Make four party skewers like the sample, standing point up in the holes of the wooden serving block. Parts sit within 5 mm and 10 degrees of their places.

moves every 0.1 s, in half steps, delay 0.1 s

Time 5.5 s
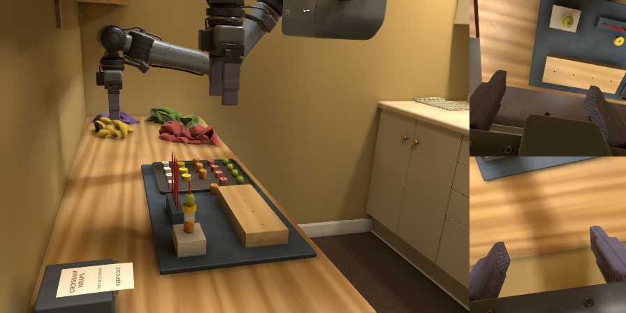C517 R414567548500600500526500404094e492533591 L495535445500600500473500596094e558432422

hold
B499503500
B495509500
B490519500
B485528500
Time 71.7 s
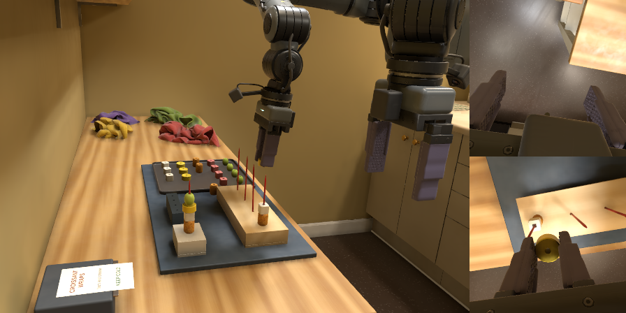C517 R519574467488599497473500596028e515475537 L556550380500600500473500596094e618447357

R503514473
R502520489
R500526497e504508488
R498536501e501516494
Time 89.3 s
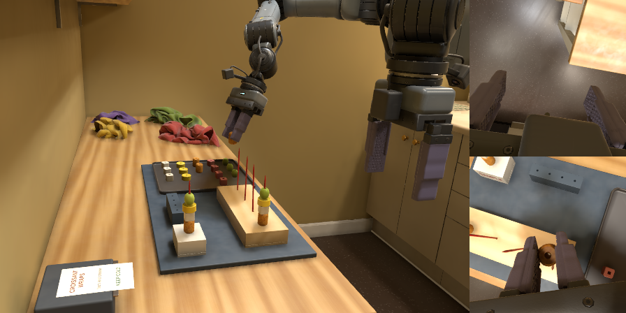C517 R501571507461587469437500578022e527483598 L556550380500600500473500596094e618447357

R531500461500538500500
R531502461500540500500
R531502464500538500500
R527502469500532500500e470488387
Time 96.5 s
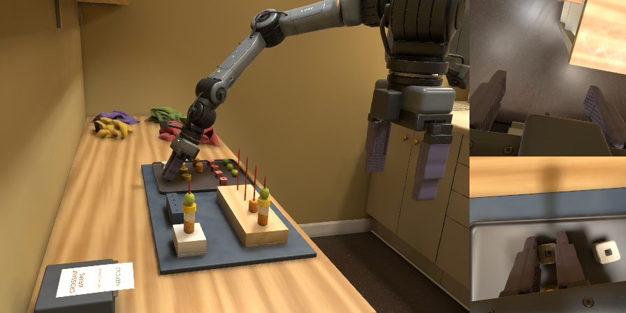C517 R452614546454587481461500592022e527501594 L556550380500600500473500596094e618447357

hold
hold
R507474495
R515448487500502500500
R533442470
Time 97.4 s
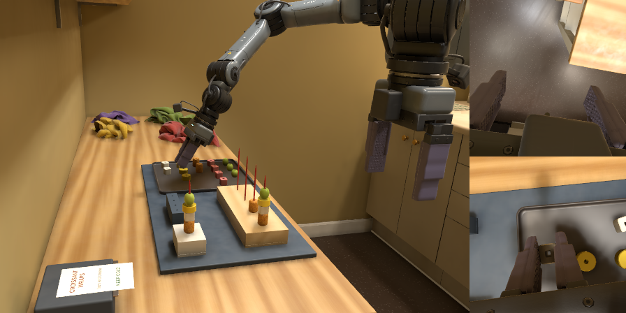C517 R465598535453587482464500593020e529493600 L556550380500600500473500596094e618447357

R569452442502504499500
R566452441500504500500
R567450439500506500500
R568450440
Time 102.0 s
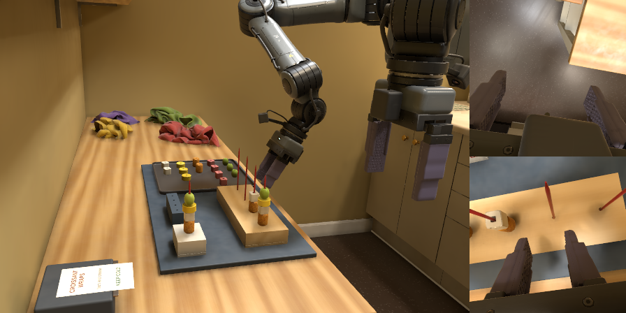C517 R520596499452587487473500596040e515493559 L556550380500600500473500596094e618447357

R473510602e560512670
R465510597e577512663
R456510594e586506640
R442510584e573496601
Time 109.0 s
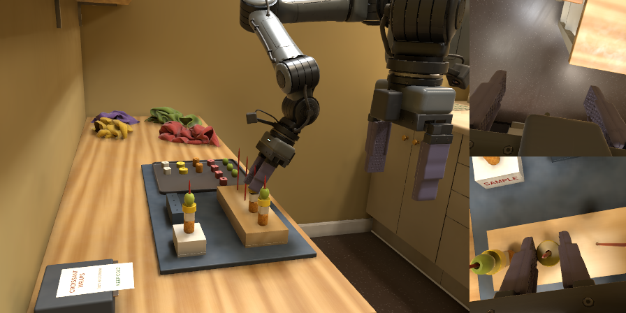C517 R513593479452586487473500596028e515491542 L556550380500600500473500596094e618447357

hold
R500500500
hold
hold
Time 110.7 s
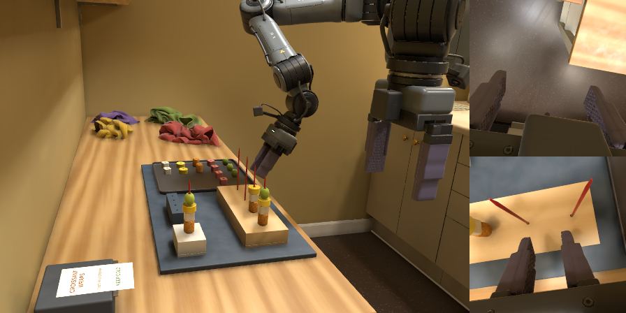C517 R518594510452587487473500596033e516492571 L556550380500600500473500596094e618447357

R470518604e595518668
R470520604e601508642
R468520605e599498614
R467520603e591494588
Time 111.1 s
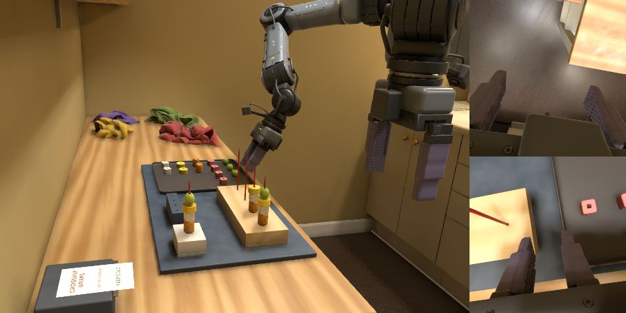C517 R511598533452587487474500596033e535496607 L556550380500600500473500596094e618447357

R468522601
R469520595
R476516578500500500500
R483512556
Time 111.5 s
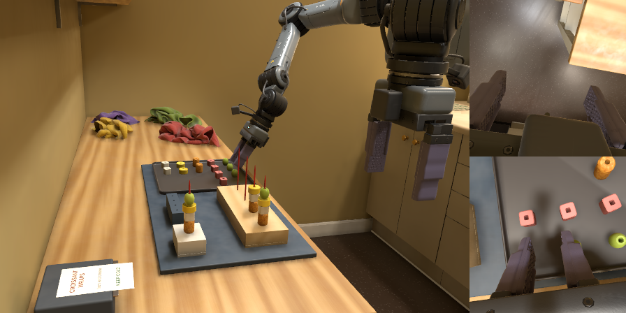C517 R504603555452587487473500596033e552493623 L556550380500600500473500596094e618447357

R491506528
hold
R500500500
hold
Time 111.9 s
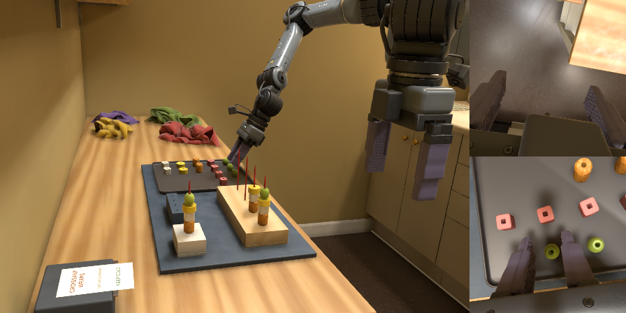C517 R502604560452587487473500596033e556492625 L556550380500600500473500596094e618447357

R500504500
R500524500
R502544499500500500497
R503546498
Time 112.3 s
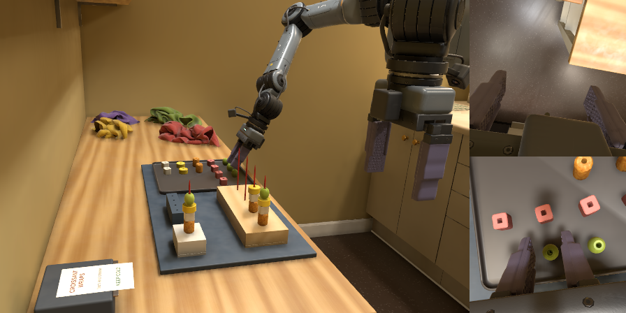C517 R502608561452587487473500596033e555493624 L556550380500600500473500596094e618447357

R502534499
R498518501
R498506501500500500497
hold
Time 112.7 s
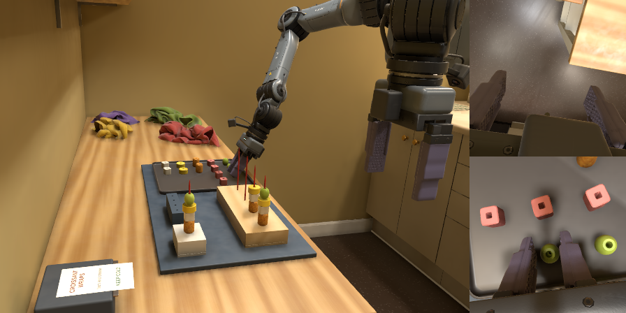C517 R502614560452587487473500596026e551497621 L556550380500600500473500596094e618447357

R502498499500500500497
hold
R500500500500500500497
hold
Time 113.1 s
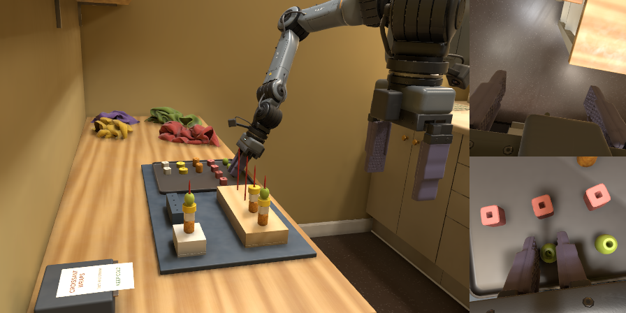C517 R502614560452587487473500596021e552497622 L556550380500600500473500596094e618447357

hold
R501470494500500500497
R501436484
R503418466500502500496
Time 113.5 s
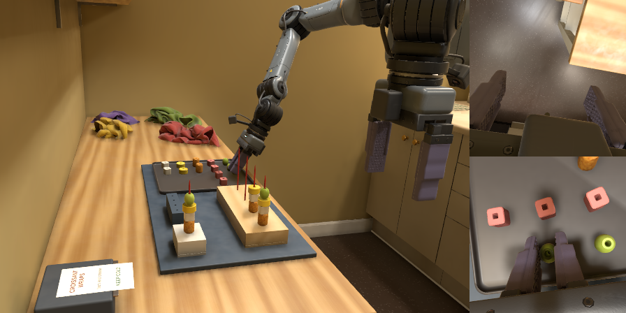C517 R503609559452587487473500596020e553496622 L556550380500600500473500596094e618447357

R507412447500500500509
R507410437500500500500
R508412434
R509416428
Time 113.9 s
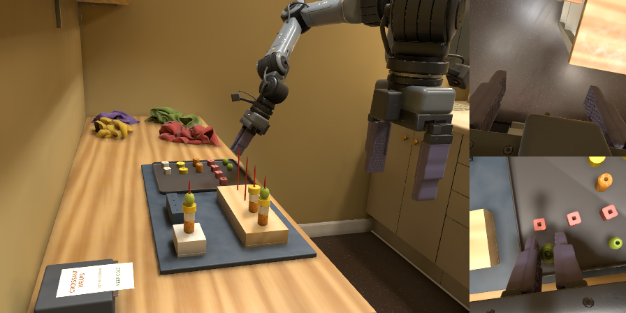C517 R504589548451586487474500597019e554491624 L556550380500600500473500596094e618447357

R509422425
R509438415
R511454404e394480396
R513474393
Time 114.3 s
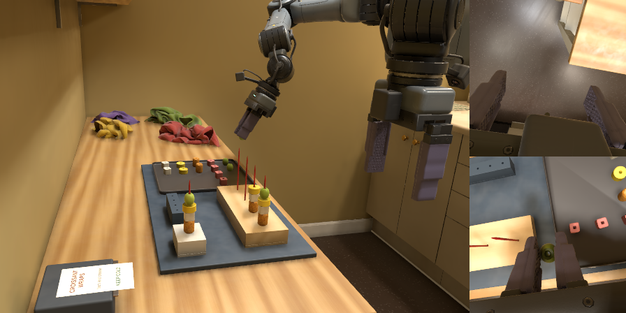C517 R507574530451586486474500596020e540488614 L556550380500600500473500596094e618447357

R514488390
R515498389e420478346
R516502396e439454345
R511502417e464450371
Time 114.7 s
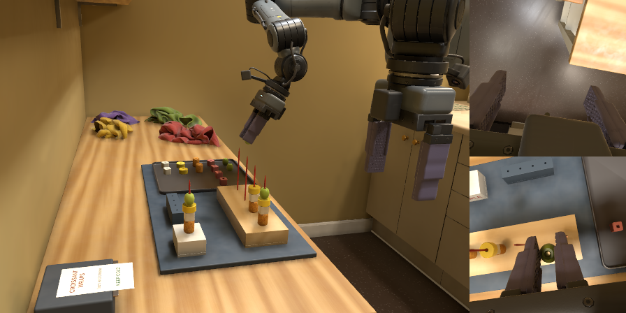C517 R510571506451586487474500596020e520485583 L556550380500600500473500596094e618447357

R509502440e482464408
R507502471e494482453
R503500491
hold
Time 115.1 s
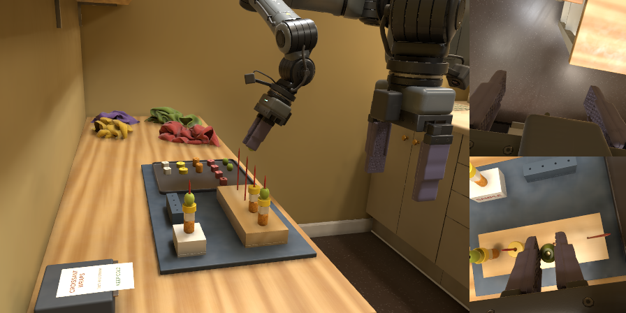C517 R511572496452586487474500597020e514477562 L556550380500600500473500596094e618448357

hold
R501502473
R503502444
R505504431500498500500e498486421
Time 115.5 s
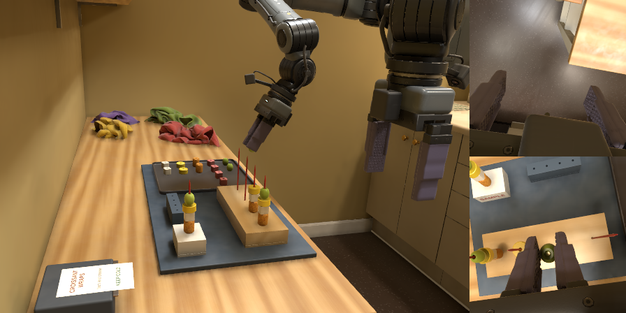C517 R512572492452587487474500597020e514477559 L556550380500600500473500596094e619448357

R506506435e503478420
R501510453e504492446
R502514474
R501518492
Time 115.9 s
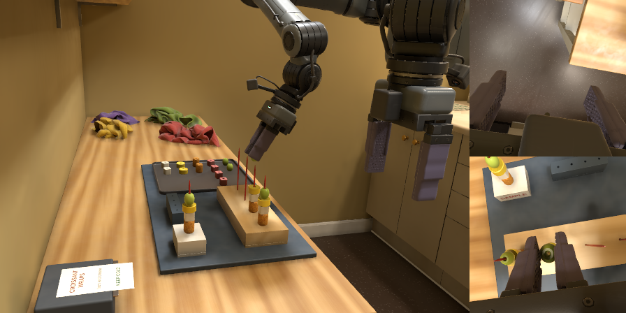C517 R512574479452587487473500596020e515475544 L556550380500600500473500596094e618447357

R500526497
R500534500
R501540502e501540504
R502544503
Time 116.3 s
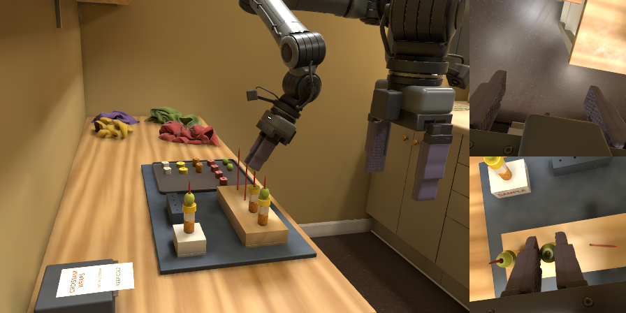C517 R513580479452587487473500596020e515479542 L556550380500600500473500596094e618447357

R502544503
R501534502
R501522502
hold
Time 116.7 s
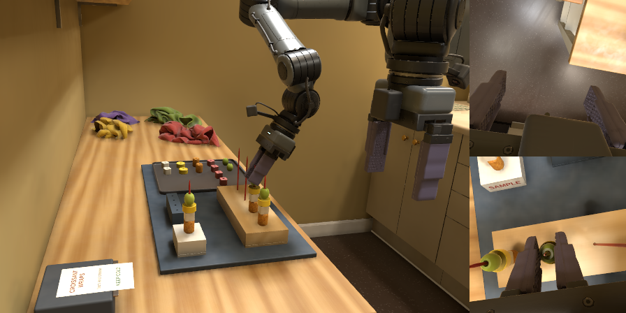C517 R513589479452587487473500596020e515487542 L556550380500600500473500596094e618447357

R500502500500500500513
hold
hold
hold
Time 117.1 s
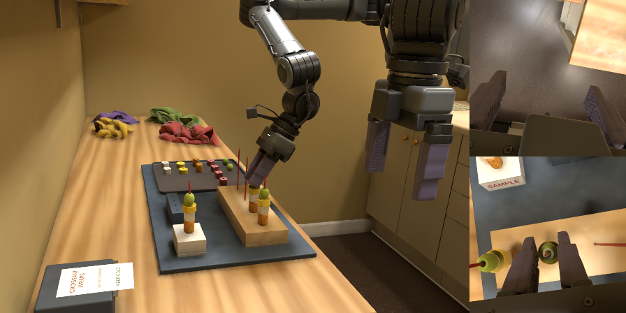C517 R513589479452587487473500596032e515488542 L556550380500600500473500596094e618448357

hold
hold
R527500508
R554500518
R552500532
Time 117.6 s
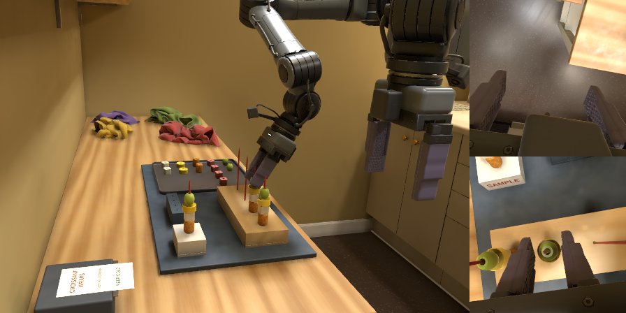C517 R515589480452587487473500596033e515488542 L556550380500600500473500596094e618448357

R533500548
R506500569
R486502585e494484592
R474502599e502482623
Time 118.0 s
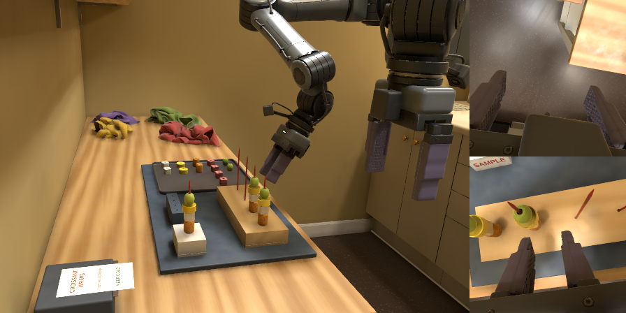C517 R523589490452586486473500596033e514489547 L556550380500600500473500596094e618448357

R470500601499500498500e520500659
R467504599e544520682 Le500500500
R461506598e569520679
R451510595e580512656
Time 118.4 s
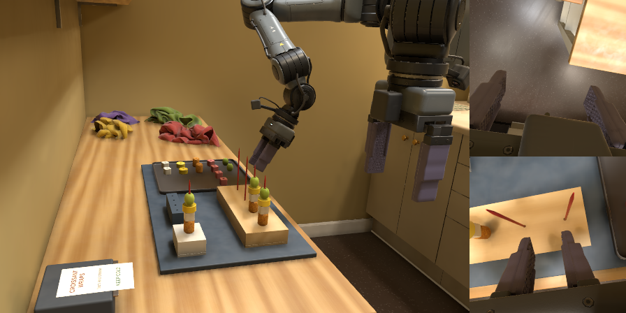C517 R516590512452587486473501596033e519489580 L556550380500600500473500596094e619448357

R446516591500500500500e586514630
R440518586e578508594
R432522581501500502500
R431526580e550508548
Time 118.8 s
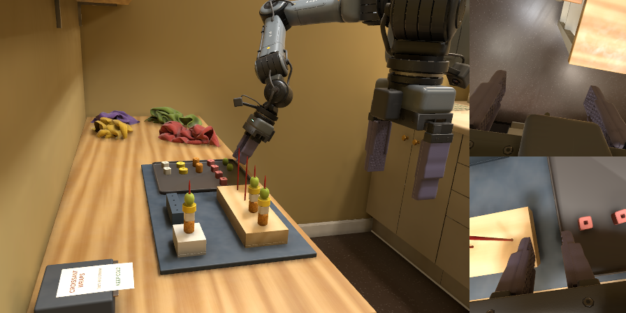C517 R504593532452587487474501597033e536491609 L556550380500600500473500596094e618447357

R431524580
R434524580
R432522577
R435524575
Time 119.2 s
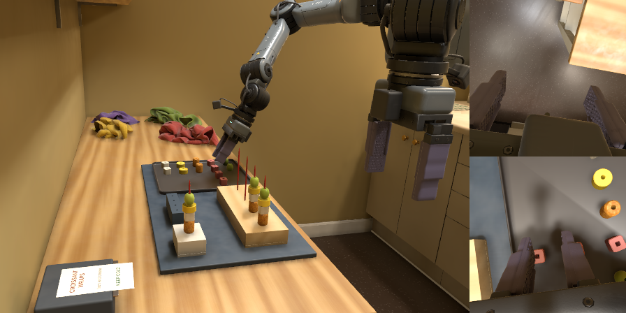C517 R489599550452587487474500597033e545492617 L556550380500600500473500596094e618447357

R438522572
R450516557
R464512540
R482508520
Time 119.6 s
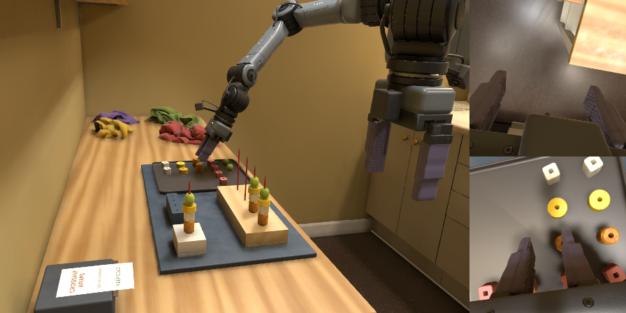C517 R474603566452587487474500596033e546493618 L556550380500600500473500596094e618447357

hold
hold
hold
R500518500
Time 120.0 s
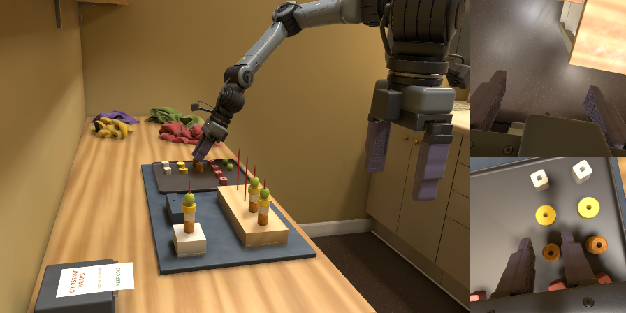C517 R473604568452587487474500596033e546493618 L556550380500600500473500596094e618447357

R502536499500500500497
R503540498
R501534502e483512483
R500520503
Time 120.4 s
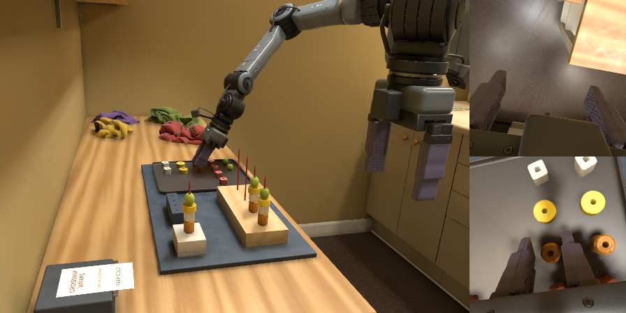C517 R473610568452587487474500596033e544495616 L556550380500600500473500596094e618447357

R499506498500500500497
hold
R500500500500500500497
hold
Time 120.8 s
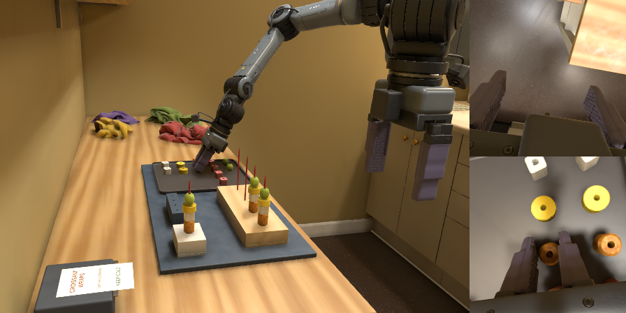C517 R473613568452587487474500596027e542496614 L556550380500600500473500596094e618447357

R501500502500500500497
hold
hold
hold
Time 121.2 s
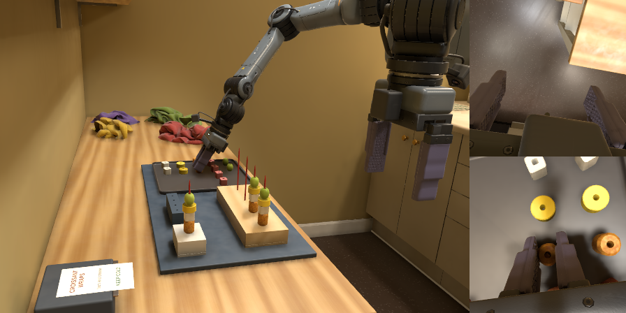C517 R473613568452587487474500596022e542496614 L556550380500600500473500596094e618447357

R503472493
R509446482
R521438461
R535442442
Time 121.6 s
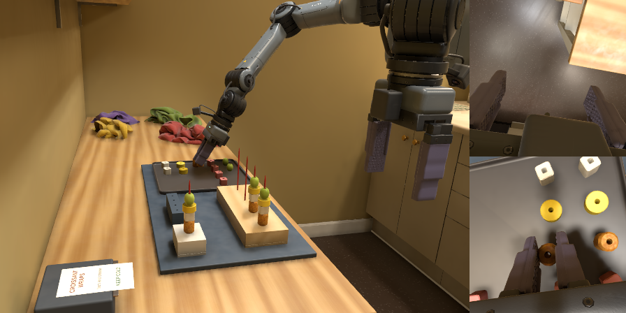C517 R475605565452587487474500596022e544494617 L556550380500600500473500596094e618447357

R540442431
R543442429
R543444426
R543444426500500500500e476484480
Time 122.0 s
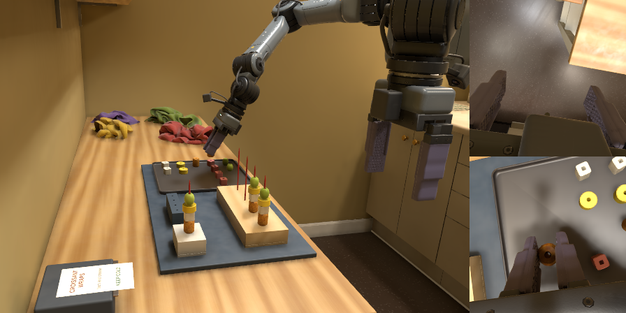C517 R484592550452587487474500596022e545490618 L556550380500600500473500596094e618447357

R543444426e468482471
R543444426e460484464
R543444426e454484454
R543446426e446480443
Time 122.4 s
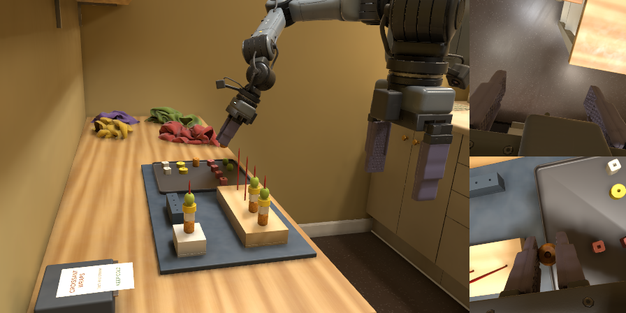C517 R494579533452587487474500596022e539487612 L556550380500600500473500596094e618447357

R544458423
R544470423
R537484438
R527496455
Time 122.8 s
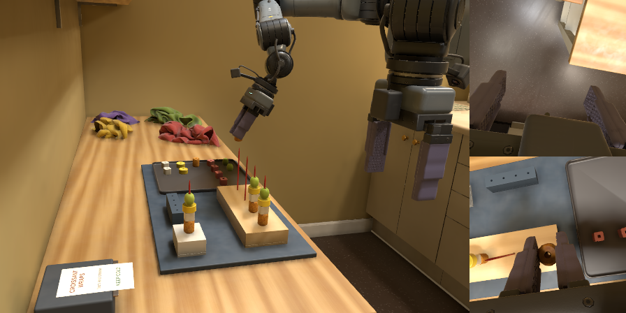C517 R505571516452587487473500596022e524483593 L556550380500600500473500596094e618447357

R514502475
R504500492500500500500
hold
hold
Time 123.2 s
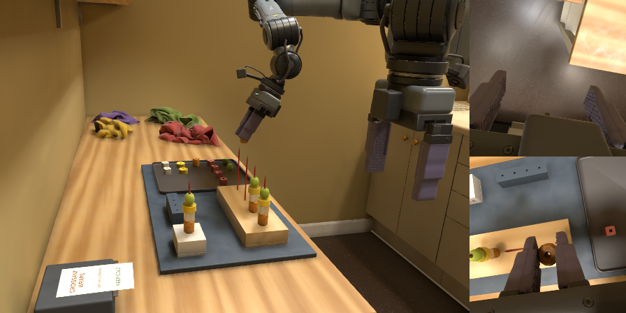C517 R507571513452587487474500596022e522483588 L556550380500600500473500596094e618447357

R503502473
R507504447e472496429
R508506431e465478405
R507506437e475476408
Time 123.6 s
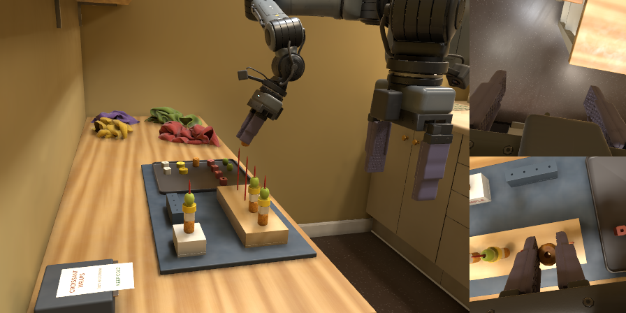C517 R508571505452587487474500596022e519483581 L556550380500600500473500596094e618447357

R505510455
R504516475
R503520491
R500526497
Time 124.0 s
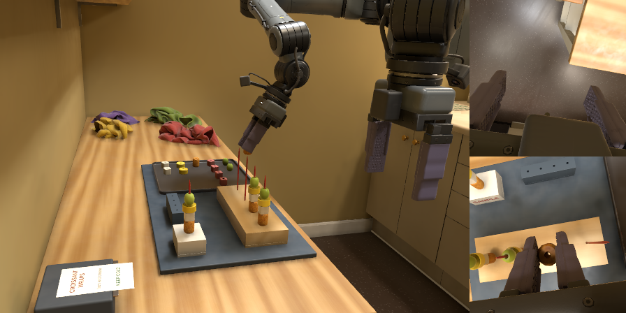C517 R509574496452587487474500596022e515481566 L556550380500600500473500596094e618447357

R498540501
R500556500
R500572500e506558505
R500584500e508560504
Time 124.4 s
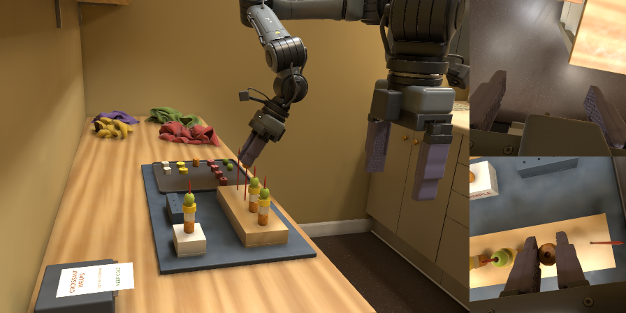C517 R509584496452587487474500596022e515487566 L556550380500600500473500596094e618447357

R500584500
R500574500
R500554500
R500532500
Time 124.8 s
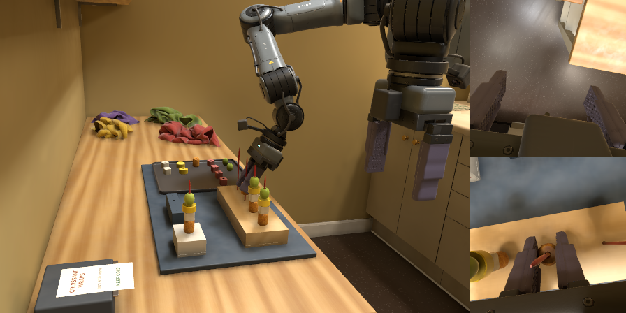C517 R509602496452587487474500596022e517499565 L556550380500600500473500596094e618447357

R500514500
R500504500500500500512
hold
hold
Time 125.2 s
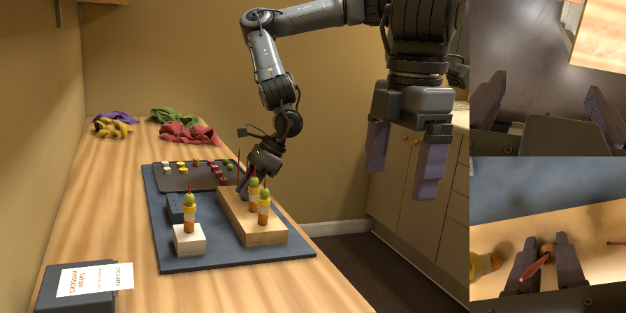C517 R508605496452587487474500596022e517502565 L556550380500600500473500596094e618447357

hold
hold
hold
hold
